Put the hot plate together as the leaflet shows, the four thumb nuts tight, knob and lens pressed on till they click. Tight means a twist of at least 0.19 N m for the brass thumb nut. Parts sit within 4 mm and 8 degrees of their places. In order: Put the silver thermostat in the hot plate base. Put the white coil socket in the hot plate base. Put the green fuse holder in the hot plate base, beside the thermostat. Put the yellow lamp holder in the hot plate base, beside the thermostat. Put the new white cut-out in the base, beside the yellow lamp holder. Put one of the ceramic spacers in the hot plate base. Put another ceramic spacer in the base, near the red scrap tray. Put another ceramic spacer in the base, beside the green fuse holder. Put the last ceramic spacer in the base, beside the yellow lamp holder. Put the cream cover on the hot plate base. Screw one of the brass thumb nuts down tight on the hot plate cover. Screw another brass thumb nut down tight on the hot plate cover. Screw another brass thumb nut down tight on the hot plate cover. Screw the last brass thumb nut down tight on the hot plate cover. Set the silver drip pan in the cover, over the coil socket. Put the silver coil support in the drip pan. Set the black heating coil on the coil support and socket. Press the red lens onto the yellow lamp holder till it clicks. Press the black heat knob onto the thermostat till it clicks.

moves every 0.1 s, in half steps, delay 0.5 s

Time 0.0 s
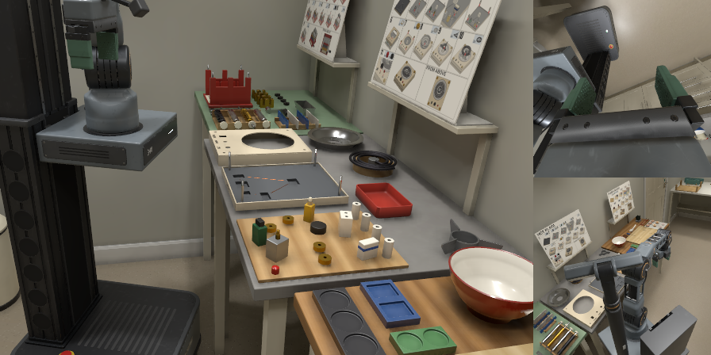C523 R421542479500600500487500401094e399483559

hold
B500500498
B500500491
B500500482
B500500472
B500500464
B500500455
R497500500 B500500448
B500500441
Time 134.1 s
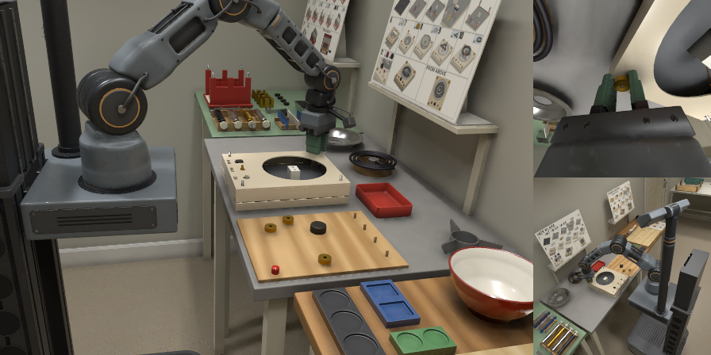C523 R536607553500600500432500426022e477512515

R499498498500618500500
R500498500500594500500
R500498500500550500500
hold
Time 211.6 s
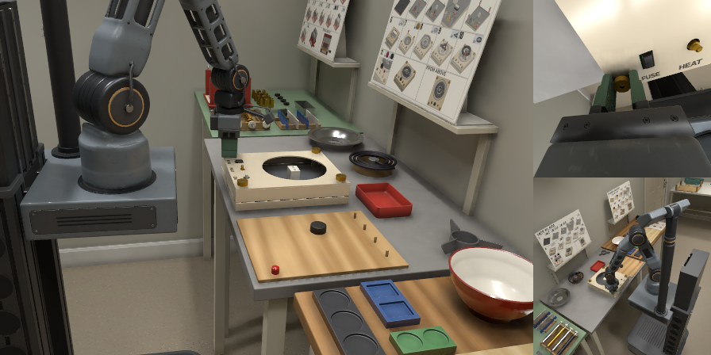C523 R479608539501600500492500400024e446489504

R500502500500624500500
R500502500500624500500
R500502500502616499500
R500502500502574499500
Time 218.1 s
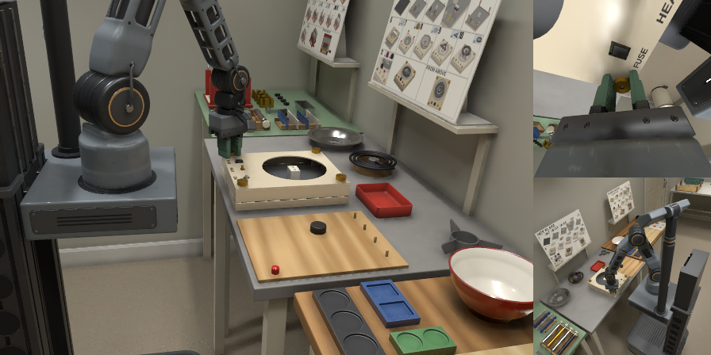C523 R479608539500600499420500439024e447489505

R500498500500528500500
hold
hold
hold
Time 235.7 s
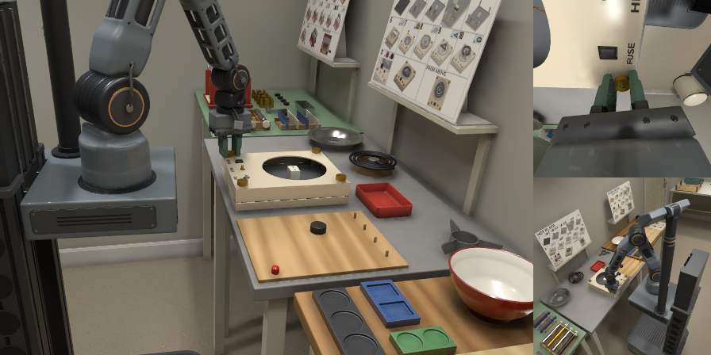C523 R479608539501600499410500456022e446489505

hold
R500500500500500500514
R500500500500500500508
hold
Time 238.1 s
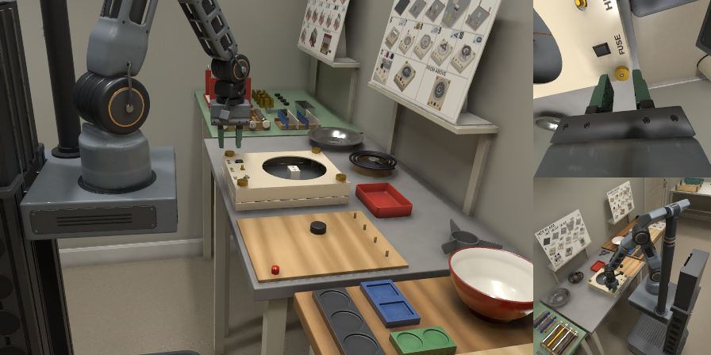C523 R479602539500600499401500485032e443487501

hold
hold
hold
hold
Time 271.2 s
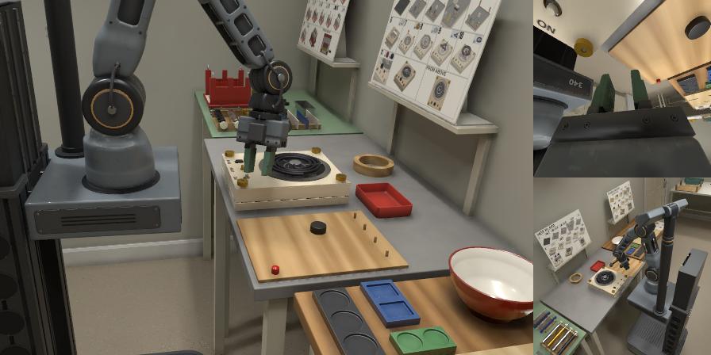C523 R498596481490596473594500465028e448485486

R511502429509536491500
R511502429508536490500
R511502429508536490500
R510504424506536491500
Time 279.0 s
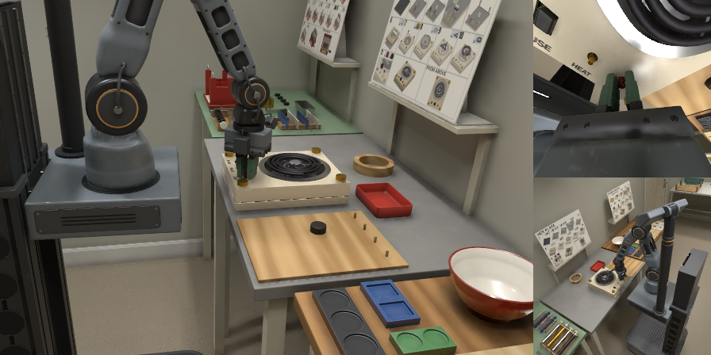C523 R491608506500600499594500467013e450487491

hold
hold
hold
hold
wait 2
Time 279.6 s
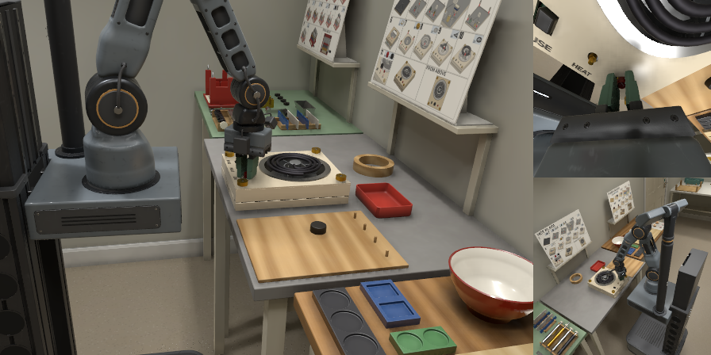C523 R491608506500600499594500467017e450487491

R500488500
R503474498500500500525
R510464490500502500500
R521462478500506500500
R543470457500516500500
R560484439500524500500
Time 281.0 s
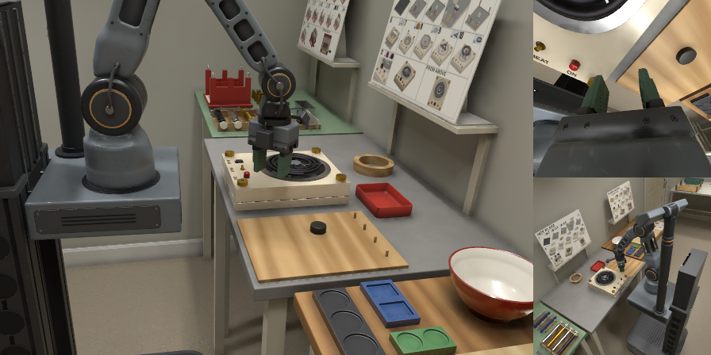C523 R507599490499600500586500449048e452487485

R527548472
R512546489
R502534499
R500524500
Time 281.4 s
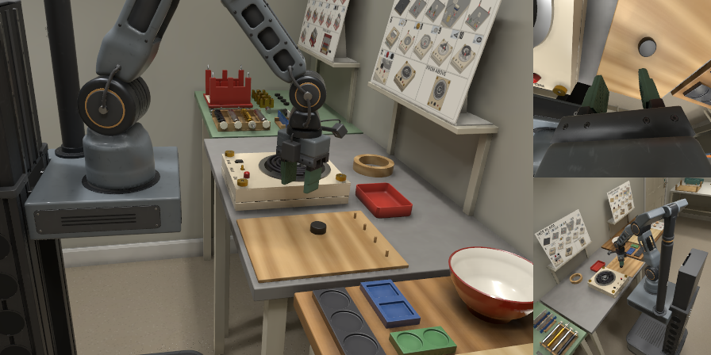C523 R522600475500600500573500432048e462491480

hold
R500504500
hold
hold
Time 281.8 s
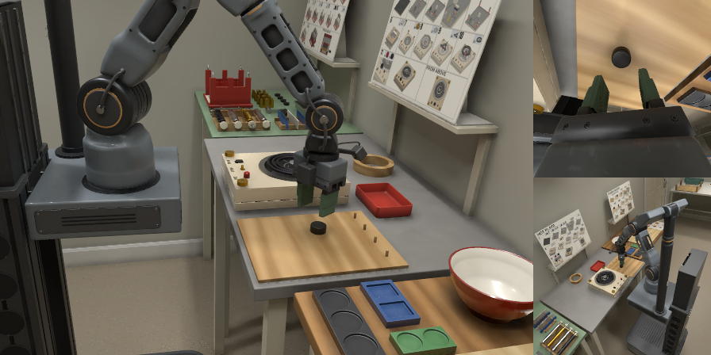C523 R528609468500600500569500428048e472497476

hold
R507518507
R514536512
R512542511501502502500
R509536506
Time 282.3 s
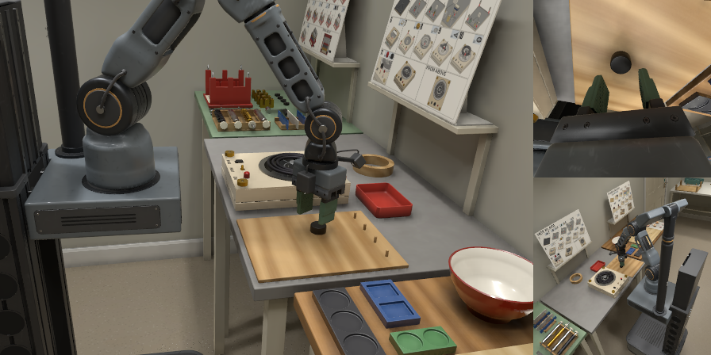C523 R528612468500600499569499428048e474498476

R504520502
R501508502
hold
R498500501500500500460
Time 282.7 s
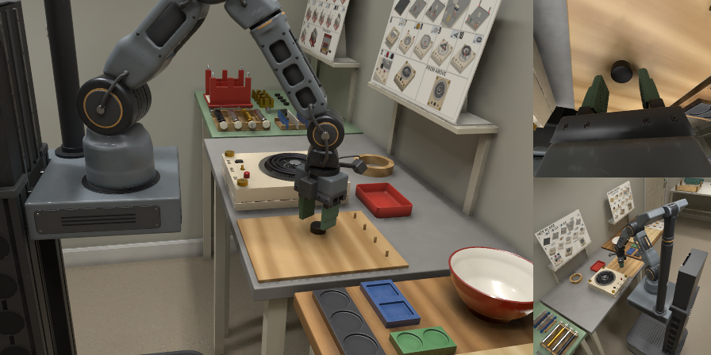C523 R530617469500600499569499428048e477501476

R500500500500500500460
R500500500500500500460
R500500500500500500460
R500500500500500500464
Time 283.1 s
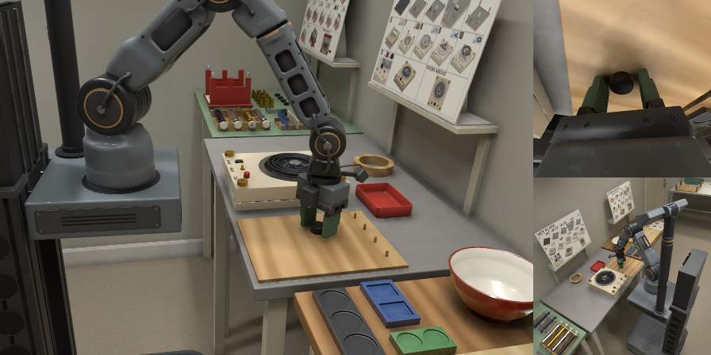C523 R531620470500600500568500427048e481504476

hold
hold
hold
hold
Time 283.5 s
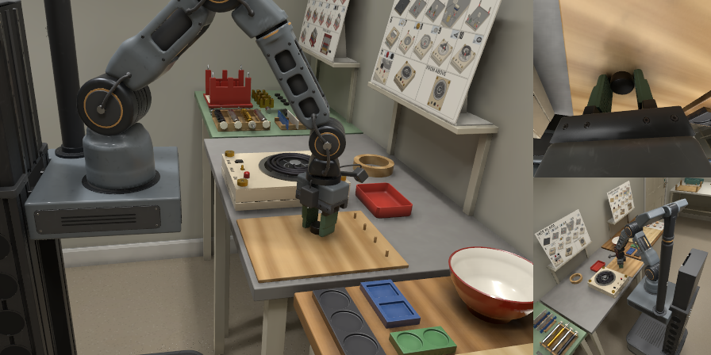C523 R531620470500600500568500427033e481504476

hold
R500494500
R500484500
R500468500
R500452503500498500500
R487432516500494500500
R471420532500490500500
R453432552500484500500
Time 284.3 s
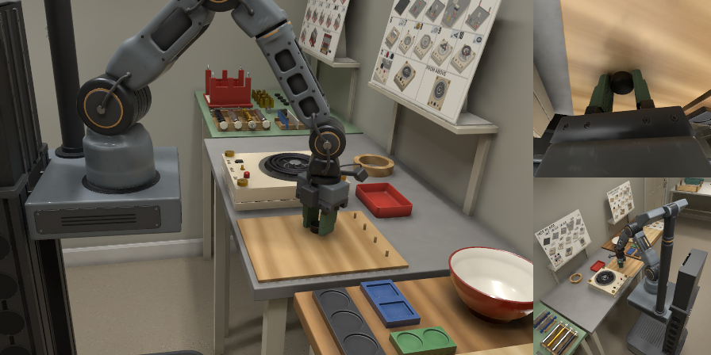C523 R531620470500600500568500427032e480504476

R441456569500480500500
R432478577501476502500
R427490580501476502500
R427496580501476502500
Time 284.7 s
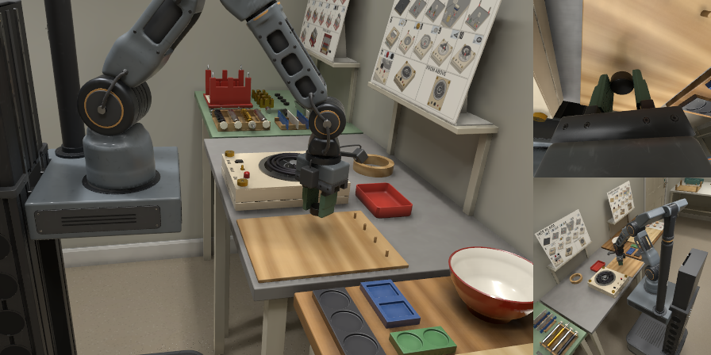C523 R529608472500600500570500429032e474498477

R427498580500476500500
R427500580500476500500
R427502580501476502500
R430502578501478502500
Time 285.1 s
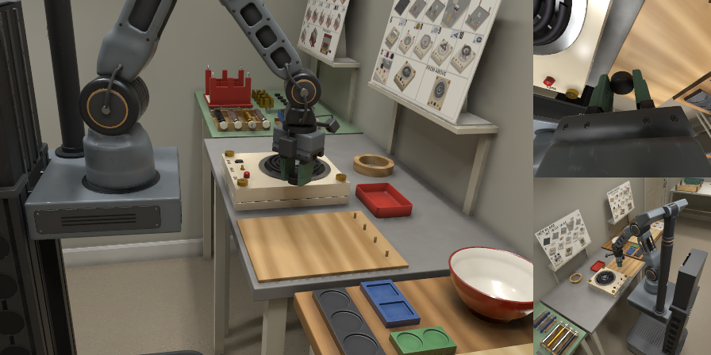C523 R516600486500600500580499440032e460490483

R436502572501480502500
R451506556501486502500
R468512537
R484516519
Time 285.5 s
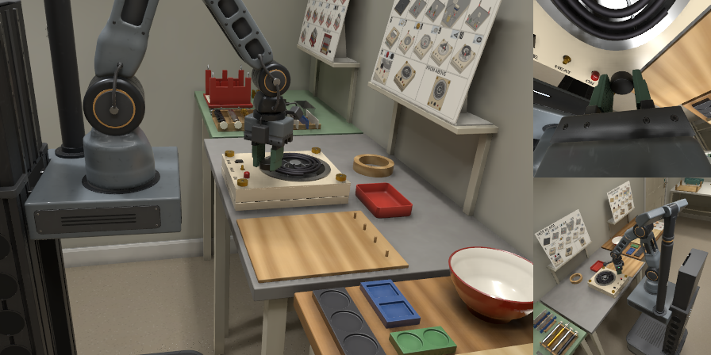C523 R501599503501600499589499455032e449486488

R495518506
hold
R500504500
hold
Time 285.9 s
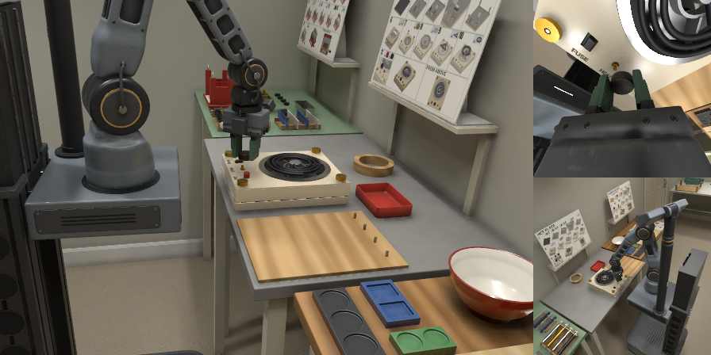C523 R489600516500600499594499466032e443485491

hold
hold
R502508499500498500500
R503514500
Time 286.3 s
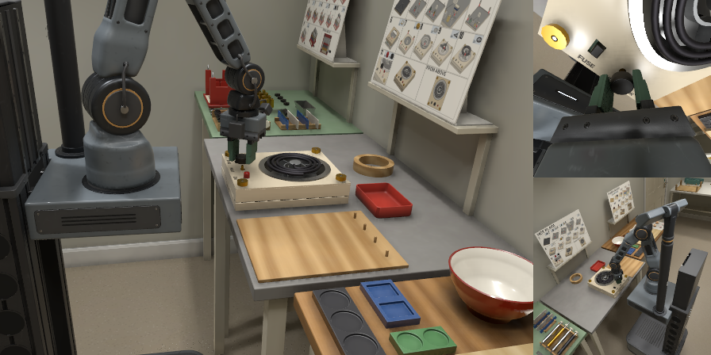C523 R488603518500600499594500466032e445485493

R501516502
R500514500
hold
hold
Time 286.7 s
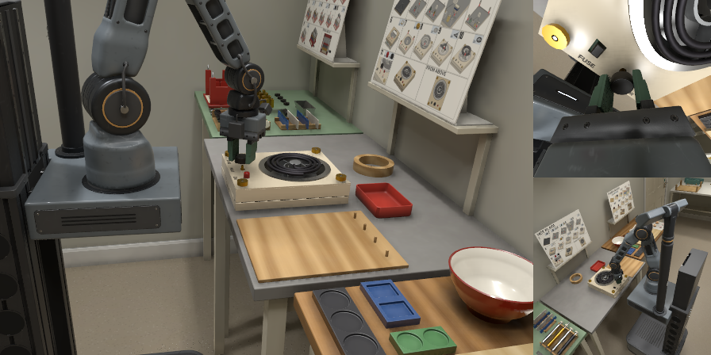C523 R488603518500600499594500466032e445485493

R500500500
hold
hold
R500506500
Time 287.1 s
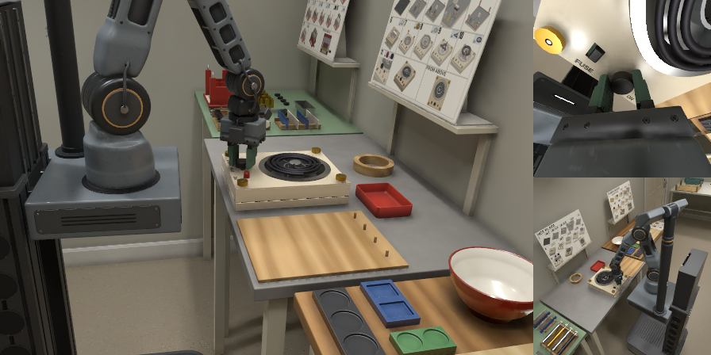C523 R488606518500600499594500467032e448486495

R500510500
R500510500
R500508500
R500508500
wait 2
R500504500
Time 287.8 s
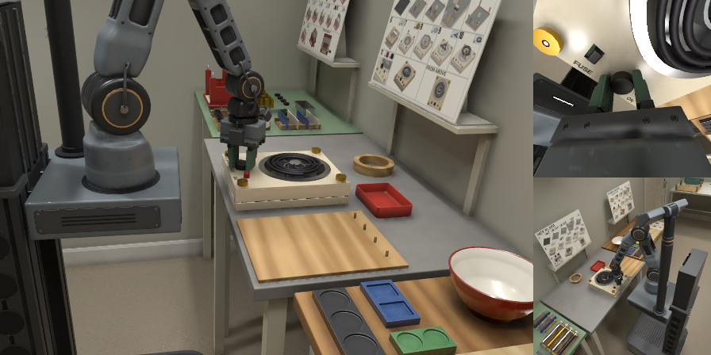C523 R488607518500600499594500467032e449487495

R500502500500500500515
R500502500500500500511
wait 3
R500500500
hold
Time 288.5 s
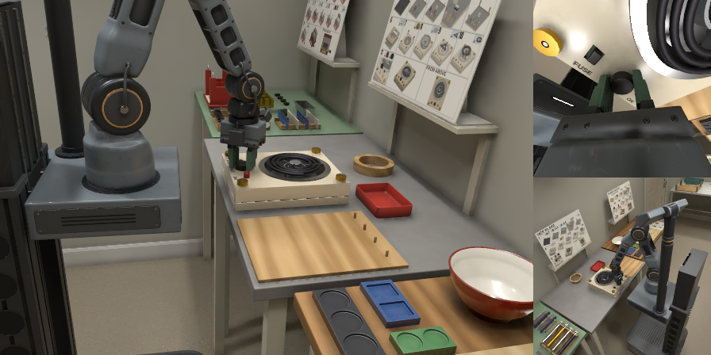C523 R488607518500600500594500467032e449487495

hold
hold
R500482500500500500537
R500462500
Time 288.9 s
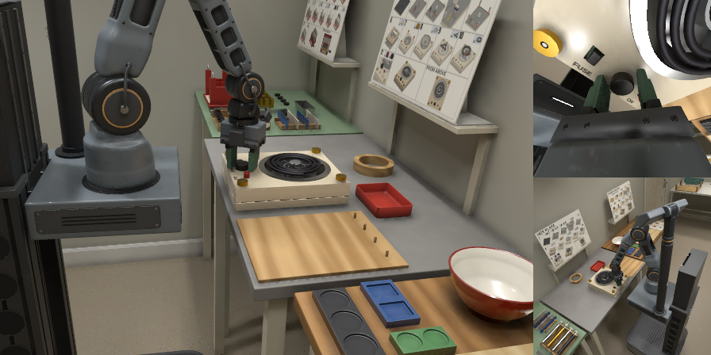C523 R488608518500600500594500467043e449487495

R500436500
R500418500
R500406500
R501404502
R503414500
R503426500
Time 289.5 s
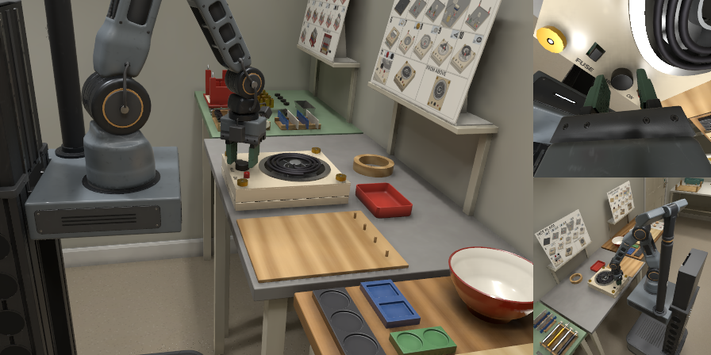C523 R488604518500600500594500467043e446486493

R500446500
R500464500
R500482500
hold
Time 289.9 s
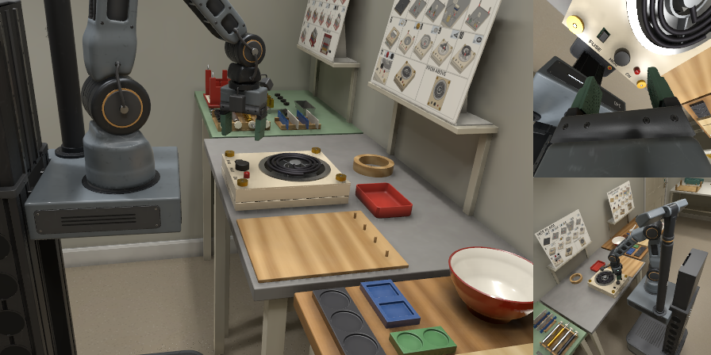C523 R488585518500600500594500467076e432483485

hold
hold
hold
hold
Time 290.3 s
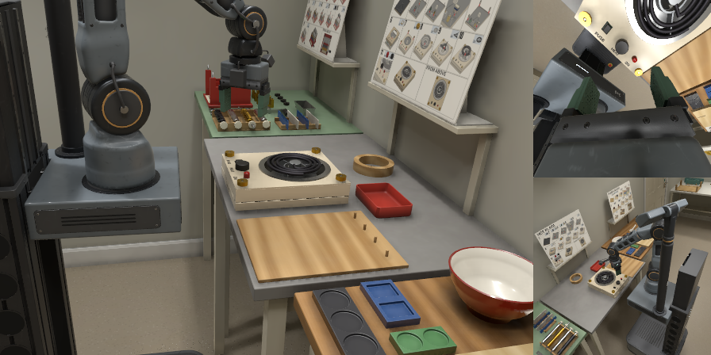C523 R488573518500600500594500467080e425483481

hold
hold
hold
hold
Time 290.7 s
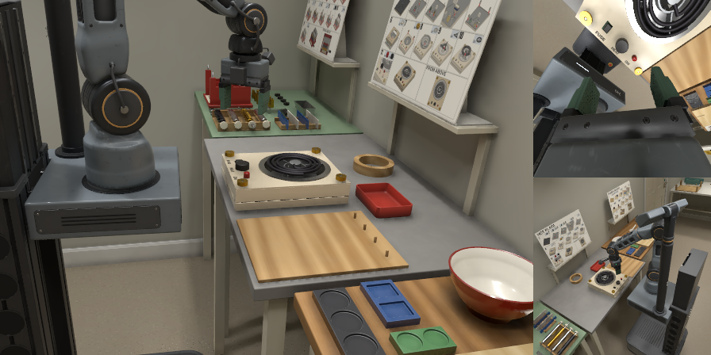C523 R488572518500600499594500467080e425483481

hold
hold
hold
hold
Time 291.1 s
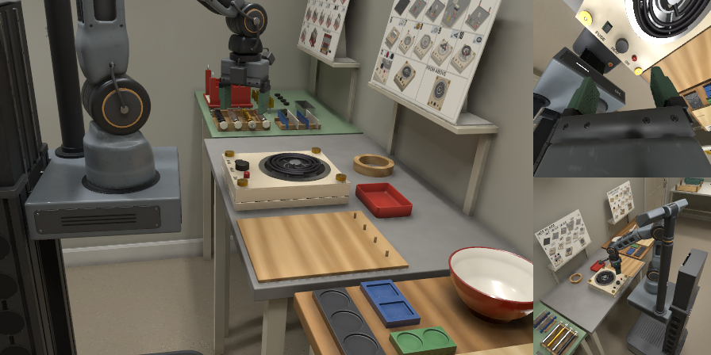C523 R488572518500600499594500467080e425483481

done
